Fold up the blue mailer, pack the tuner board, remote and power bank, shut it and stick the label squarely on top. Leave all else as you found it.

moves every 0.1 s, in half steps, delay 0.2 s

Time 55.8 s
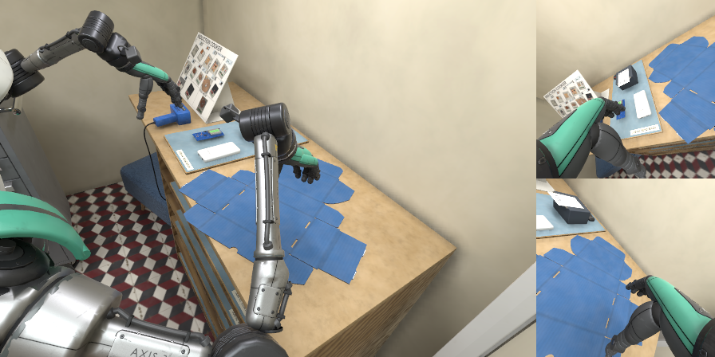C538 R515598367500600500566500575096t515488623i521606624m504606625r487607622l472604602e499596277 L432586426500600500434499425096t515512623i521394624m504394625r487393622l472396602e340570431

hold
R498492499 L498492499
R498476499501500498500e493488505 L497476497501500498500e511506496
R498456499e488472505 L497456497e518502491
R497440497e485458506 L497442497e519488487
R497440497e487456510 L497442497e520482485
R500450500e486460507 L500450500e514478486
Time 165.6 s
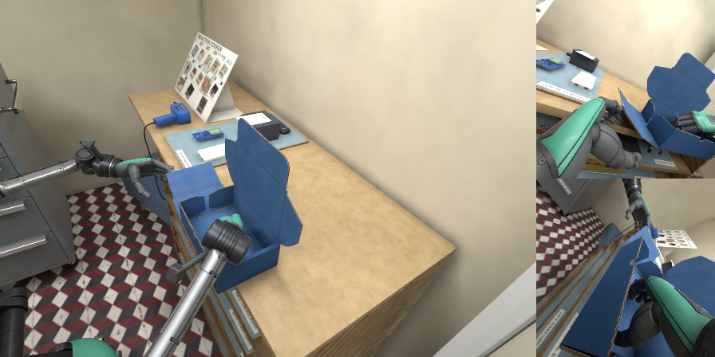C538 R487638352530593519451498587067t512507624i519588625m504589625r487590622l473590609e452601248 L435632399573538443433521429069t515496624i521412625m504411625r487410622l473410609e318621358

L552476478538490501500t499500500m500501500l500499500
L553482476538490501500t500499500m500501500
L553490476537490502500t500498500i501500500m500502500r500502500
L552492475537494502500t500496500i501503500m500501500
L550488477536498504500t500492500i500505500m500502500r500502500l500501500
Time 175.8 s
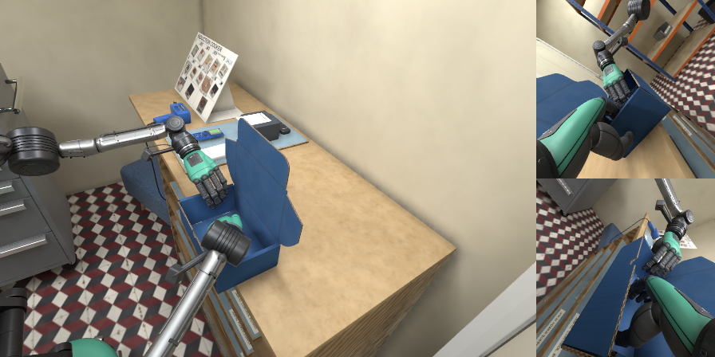C538 R487638352530593520451497587067t510507624i519589625m504589625r487590622l473590609e452601248 L470633387542589483461535585014t517460620i521431626m504432625r488433623l472434610e368600388

L506524505505494507500
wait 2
L508528506t502476489i499520493m500509497
L508530506t501483493i499516495m500507498r500505498
Lt500491497i499512497m500505499r500504499l500500499
Lt500494499i500510498m500504499
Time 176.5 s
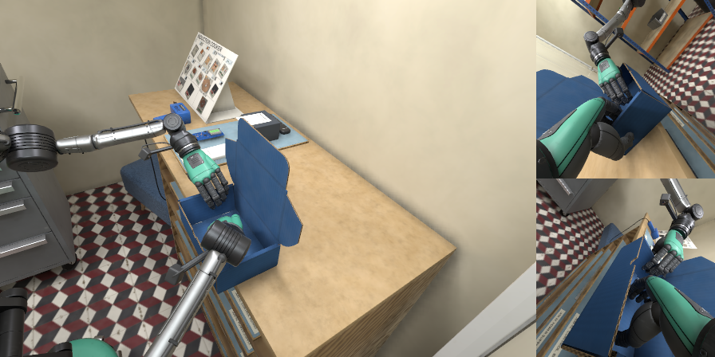C538 R487638352530593520451497587067t510507624i519589625m504589625r487590622l473590609e452601248 L470633387538592492457526586014t517462621i521432625m504433624r488435622l472436609e366599390

Lt499497499i500508498m500503499r500503499
Lt499499500i500507499m500502500l500500501
Lt499499500i500506499r500502499l500499501
Lt500499500i500505499m500501500r500501500
L502516507t501495499i500507498m500503499l500501500
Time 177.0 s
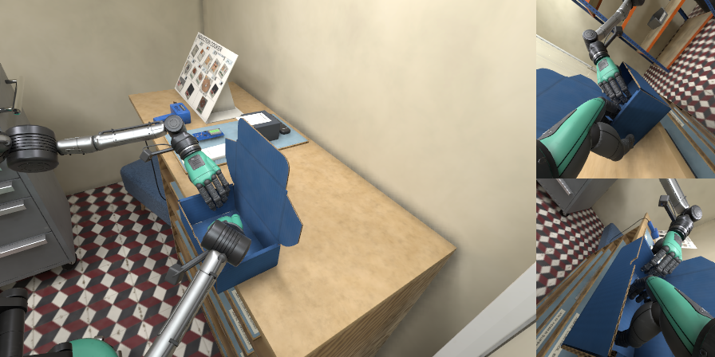C538 R487638352530593520451497587067t511507624i519589625m504589625r487590622l473590609e452601248 L470635387537592492456525586019t516466622i521432625m504432625r487434622l472435609e367599389

L501508508t502483494i499514496m500506498r501503499
L501500508499498502500t504470485i499521493m500510496r501506498l500502500
L501500508491502495500t504469485i499522493m500511496
L501500511482504490500t504469484i500523492m501512496l501503499
L500500513476506485500i500524492m501512496l501504499
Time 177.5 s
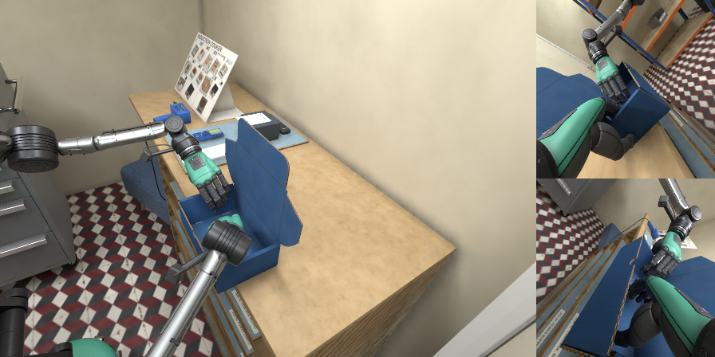C538 R487638352530593520451497587067t511507624i519589625m504589625r487590622l473590609e452601248 L470635387537593491456525586017t516464622i520432625m504433625r487434622l472436609e367599389

L500500510476506485500
L501500508483504489500t504470484m500511496l500504499
L502498504493500496500
L503498503506494505500
L504498501515492510500t504469484i499518494m500507497l501505499
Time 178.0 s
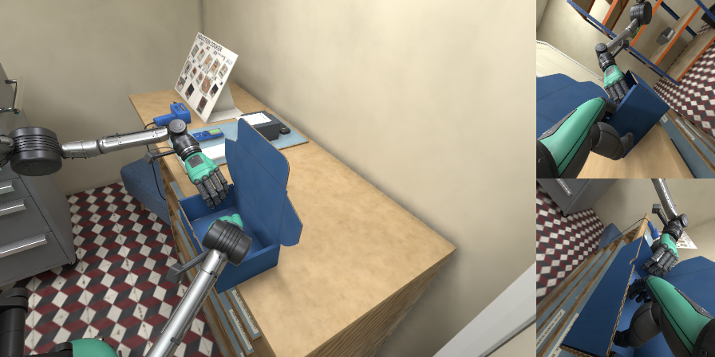C538 R487638352530593520451497587067t511507624i519588625m504589625r487590622l473590609e452601248 L470635388544587475464542583009t517462621i521438624m504438624r488437621l472435609e369600388

L504498501521490512500
L506498499521490512500t504469484i498519493m500509497
hold
L503500503503496503500t504468483i499520493m500510497
Lt505467482
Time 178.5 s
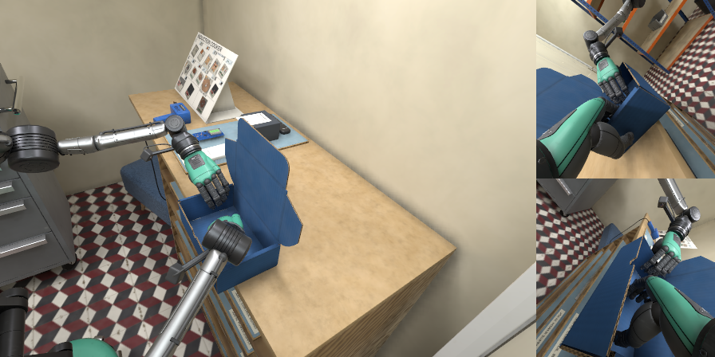C538 R487638352530593520451497587067t511507624i519588625m504589625r487590622l473590609e452601248 L470634388537593492456525586008t517461622i521439625m504438624r488437621l473437609e367599389

hold
Lt505467481i498518493m501509497r500502500
hold
L504500501501500498500t504470483i498516493
L503504500509500489500t503476489i499512496m500506498r500501500
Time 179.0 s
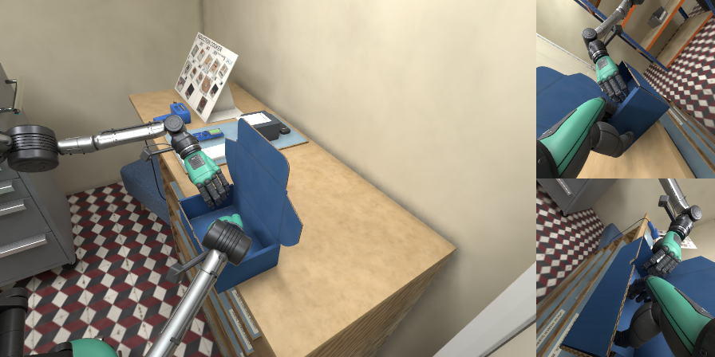C538 R487638352530593520451497587067t511507624i519588625m504589625r487590622l473590609e452601248 L470634388536593492456525586004t517460622i521441625m504441624r488439621l473437609e366599390

L500508497516498477500t502481492i500510497m500505499
L498512496520498470500t501484494i500508498m500504499l500502500
L497516497520498470500t501487495i500507498m500503499r500500501
L498518499516498474500t501488495i500506498
L500522497514500480500t501490496i500505498
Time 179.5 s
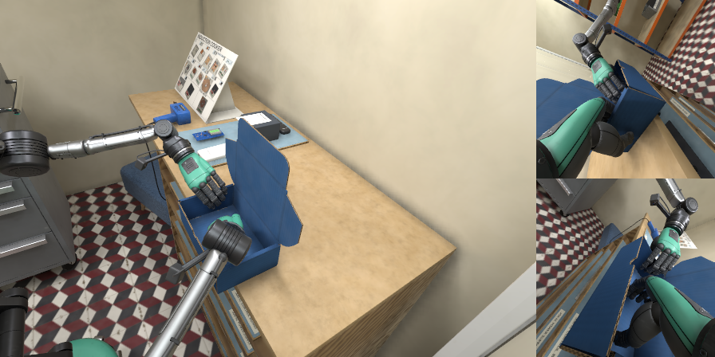C538 R487638352530593520451497587067t511506624i519588625m504589625r487590622l473590609e452601248 L470635388553584504459521589004t517460622i521441625m504440626r488438621l472437609e358604389

L501524498510500485500t501491497r500503499l501503499
L501526498506500489500t501492498
L501530498505500494500i499504499
L502532501503502497500m500502499r500501500
L502534501501502498500t503491497
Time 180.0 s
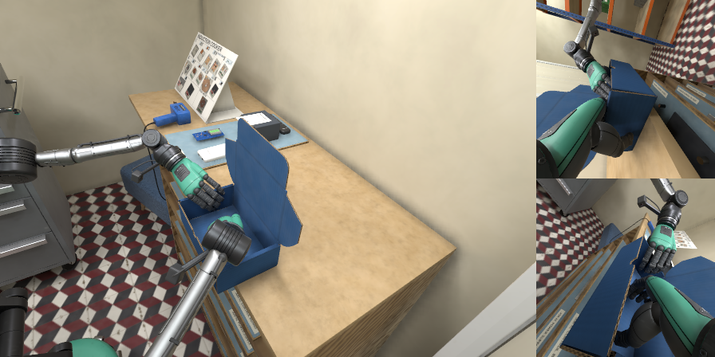C538 R487638352530593520451497587067t511507624i519588625m504589625r487590622l473590609e452601248 L470636388564576512461519590005t515461623i521441625m504441625r487439622l471437609e353607387

L502538501503502497500t501493498i500506498m500503499r500502499l501500500
hold
hold
Lr500501500
hold
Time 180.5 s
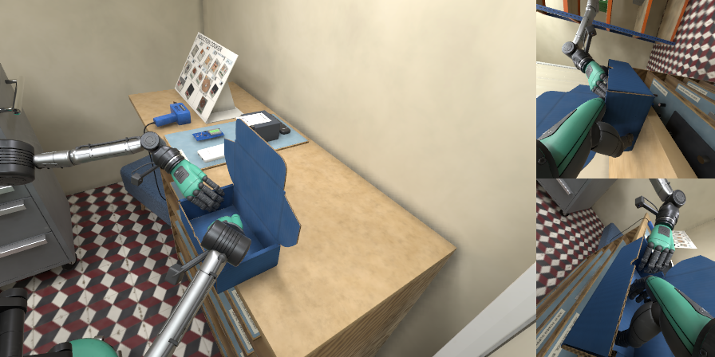C538 R487638352530593520451497587067t511507624i519589625m504589625r487590622l473590609e452601248 L470637388565575512461519590005t514462623i521442625m504441625r487440621l472437609e352608386

hold
R507516501497502503500 L503518503498502506500t503487495i500508497m501504498r501502499
R510504503497504503500 L505506504494502513500t503483493i500510496m501505497r501503499
R513492506497506503500 L505502504494502511500t504482493i499511496m501505498
R513484506499506502500 Lm500505498r500502499
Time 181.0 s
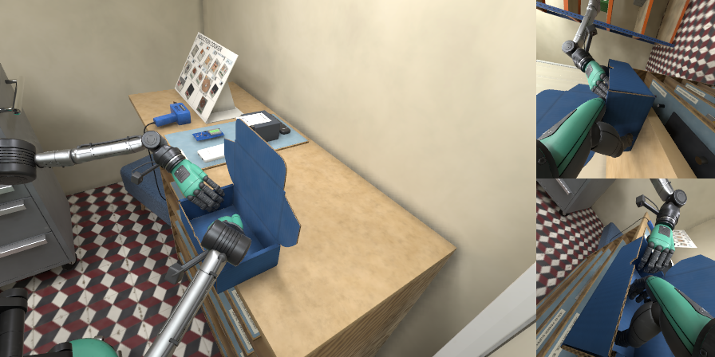C538 R488637352530594519452497588067t512507624i520589625m504589625r487590622l473590609e452601248 L470637388561579511460518590004t514461623i521442625m504441625r488440621l472437609e354607387

R506484505t501497500
Ri500501500
R500498500
hold
hold
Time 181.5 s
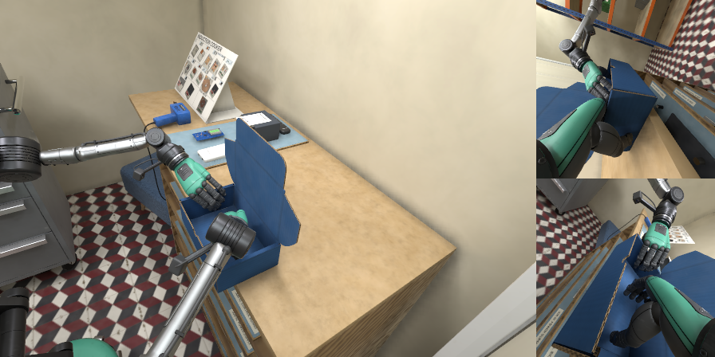C538 R490635353530594518455498589070t514504625i521589625m504589625r487590622l473590609e453600250 L470636388560580509461519590004t514461623i520442625m504441625r488440621l472437609e354607387

hold
B501500500
B505500500
B511500500
B518501500
B523501500
B528501500
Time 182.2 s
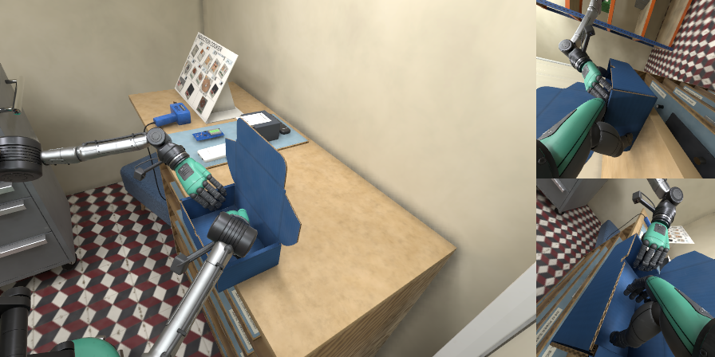C538 R491635354530594518455497589070t514504625i521589625m504589625r487590622l473590609e456600252 L472636389560580510461519590004t514461623i520442625m504441625r488440621l472437609e357607389

B532500500
B536501500
B538501500
B540501500
B540501501
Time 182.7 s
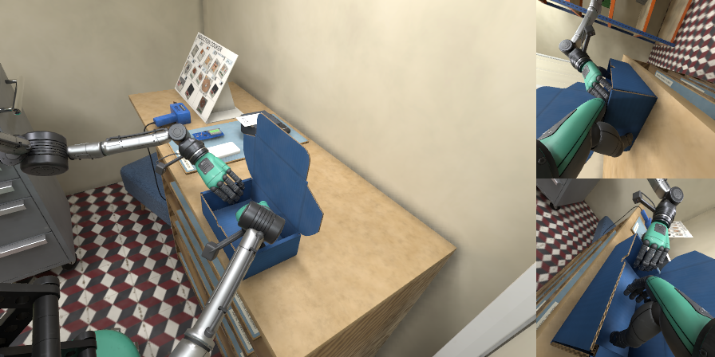C538 R503635362530594518455497589070t514504625i521589625m504589625r487590622l473590609e467600259 L484636397560580509461519590004t514461623i520442625m504441625r488440621l472437609e368607396

B540501501
B539501500
B537501500
B534501500
B530501500
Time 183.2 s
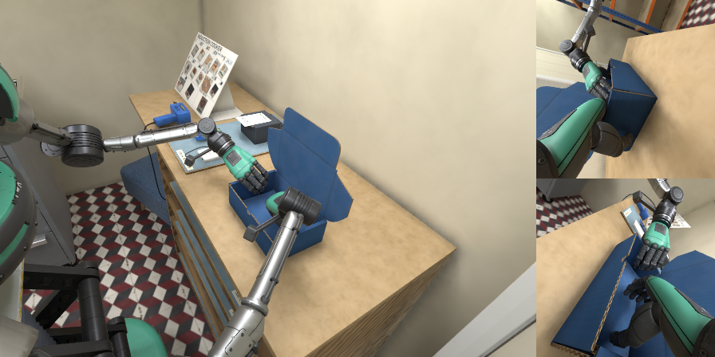C538 R522635374530594518455497589070t514504625i521589625m504589625r487590622l473590609e487600272 L503637409560580509461519590004t514461623i520442625m504441625r488440621l472437609e388607410

B525501500
B519501500
B514500500
B508500500
hold
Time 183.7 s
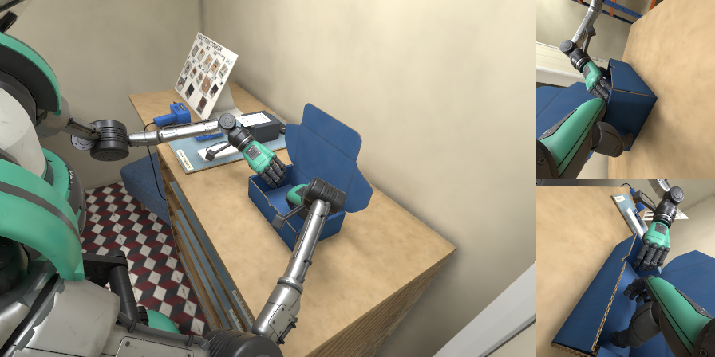C538 R533635382529594518455498589070t514504625i521589625m504589625r487590622l473590609e497600279 L514637417560580509461519590004t514461623i520442625m504441625r488440621l472437609e398607416

hold
hold
hold
Lr500501500l499501500
hold
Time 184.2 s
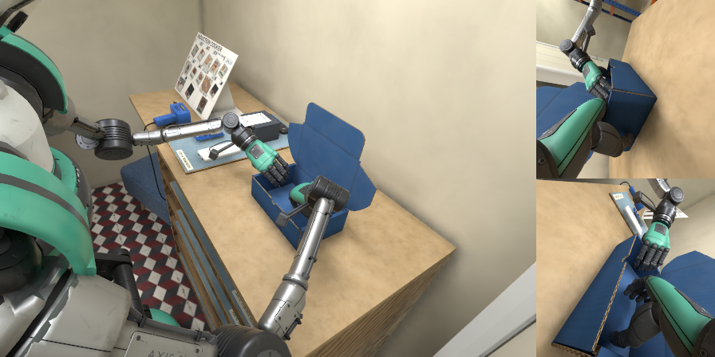C538 R534635382530594518455497589070t514504625i521589625m504589625r487590622l473590609e498600279 L515637417560580510460519590004t514461623i520442625m504441625r488440621l472437609e399607417

hold
R502508501 L500496500501500498500t502491497i500507498m500503499
R500518503500502500500 L500492500501502496500t500499500i500501500m500501500r500501500l501500500
R499520502 L500482500501502498500t500501500i500499500m500499500r500499500l500499500
R500514500 L500470500502498504500t500499500i500500499m500500499r500500499
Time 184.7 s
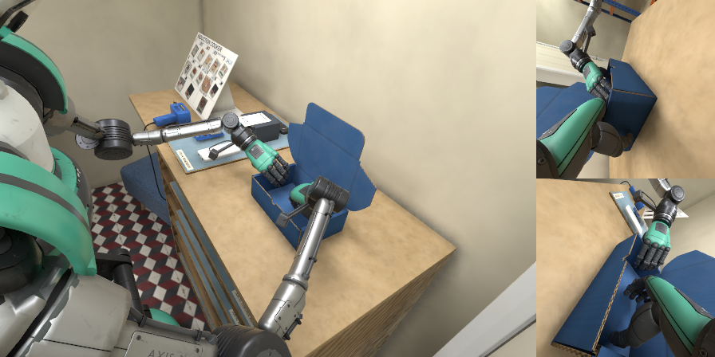C538 R534637383530594518455497589070t514504625i521589625m504589625r487590622l473590609e498600279 L515636417561579510461519590006t514462623i520441625m504441625r488439622l472437609e398607417

R501516498t501501500 L503448500501494514500t500499499i500500499m500499499r500499500l500499500
R501520498 L504436498501492521500m500501500
R501524498499500502500i501500500 L506428499501490527500t500504499i500495500m500495500r500495500l500495500
R503528497t503502500 L503434503498490527500t500505500m500497500r500496500l500497500
R503530497 L490452518488486521500t501511501i500491501m500491501r500492500l500492500
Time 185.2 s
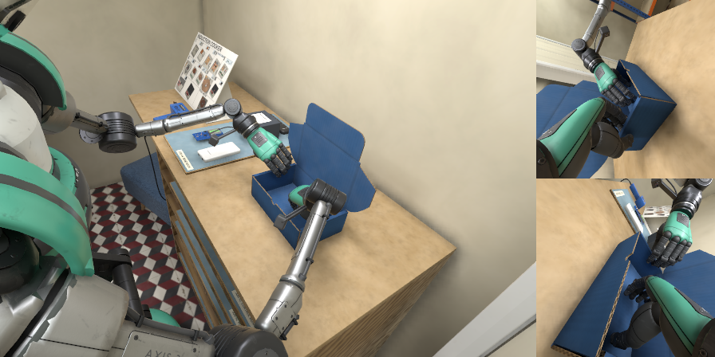C538 R534637383530594518456497590071t513503624i520589625m504589625r487590622l473590609e497600279 L515623417549586514455512588010t514464623i520439624m504439625r487437621l472435609e403601421

Rt504503500 L476474532474482515500t501507502i500496501m500496501r500497500l500497500
L470486540467480512500t501510501i500493500m500492500r500493500l500493500
Rt505504501i502500501 L472488537467480509500t500503501i500498500m500498500r500498500l500499500
L476490532467480509500t500507500i500494500m500494500r500494500l500495500
Rt506504501 L482490529467480509500t500502500i501498500m500498500r500499500l500499500
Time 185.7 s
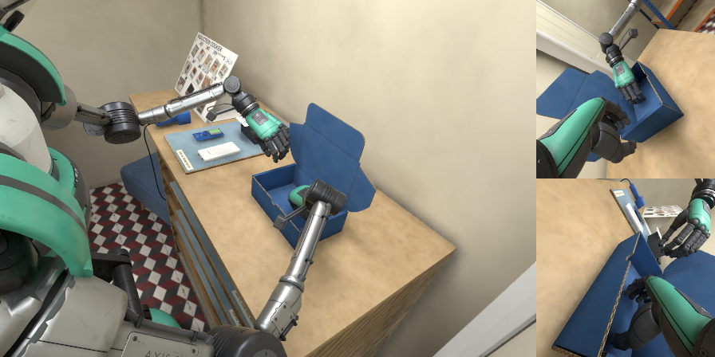C538 R534638383530594518456497590072t513503624i520589625m504589625r487590622l473590609e497601279 L509616423536593504442520579031t515476624i520430625m504430625r487429621l472427609e403597424

Rt506505501i503501500 L483492527467480509500t500505500i501495500m500495500r500496500l500495500
Rt507505501 L486492527468480510500t500502500i500498500m500498500r500499500l500498500
L487494525468478510500t500504500i500497500m500497500r500496500l500496500
Rt507505501 L489494522468478510500r500498500l500498500
L491496521466480510500t500503500i500497500m500497500r500497500l500497500
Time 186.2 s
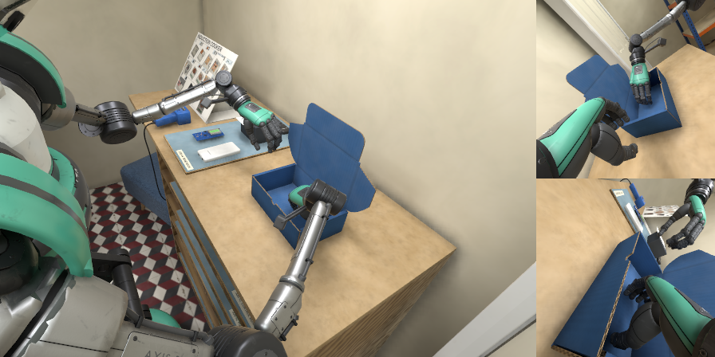C538 R534637383531594518456497590071t514503624i521589625m504589625r487590622l473590609e497600279 L503612429530593480425536556042t515482624i521425625m504424625r487424622l472422609e399598425

Rt507506501 L493494521467480509500
L495496519468480510500t500503500i500497500m500498500r500497500l500498500
Rt508506501 L495496519468478510500m500498500l500498500
L498498519467478512500t501503500i500498500m500498500r500497500l500498500
Rt508506501 L500498518468480510500i500498500m500498500l500498500
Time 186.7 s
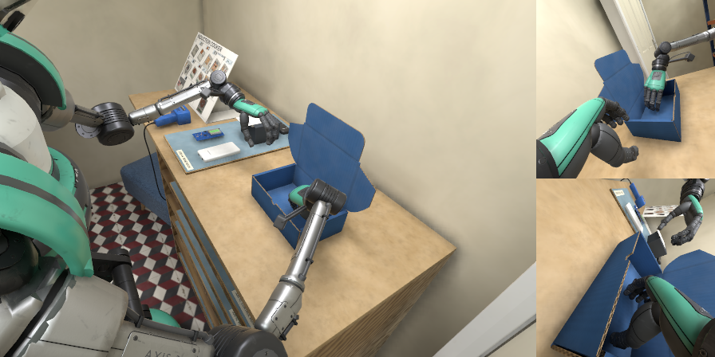C538 R534637383531594518456498590071t514503624i521590625m504589625r487590622l473590609e497600279 L500610433528587459414541530050t514486624i521421625m504421625r487420622l472418609e396599425

R501530498i502500501 L503498515468480510500t500502500i500498500m501498500r500498500l500498500
Rt508507501 L503498515467480509500t500502500i500498500m501498500r500498500l500498500
L506500515466480510500t500502500i500498500m500498500r500498500l500498500
Rt508507500 L509500515468478510500t500502500i500498500m500498500r500498500
L511500515468478510500t500502500i500498500m500498500r500498500l500498500
